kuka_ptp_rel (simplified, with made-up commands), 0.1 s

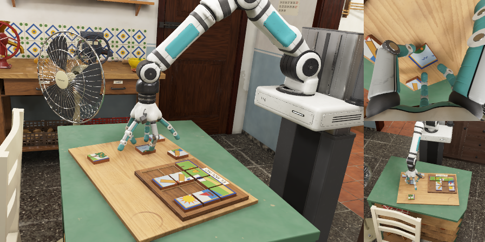R joints 9 44 92 0 44 71, 634 -93 44, 0 0 -100, 16 -99 -1, 68, tips 0 -43 147, 112 -36 129, 24 33 147, -24 33 146, -112 -36 129. Torso joints 699. Base. Camera 1036 915 500, -45 -83 -32, -89 45 8

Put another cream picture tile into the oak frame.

PTP_REL {A1 0.03, A2 0.49, A3 -0.08, A4 0.00, A5 -0.41, A6 -0.04}
GRIP(67.6)
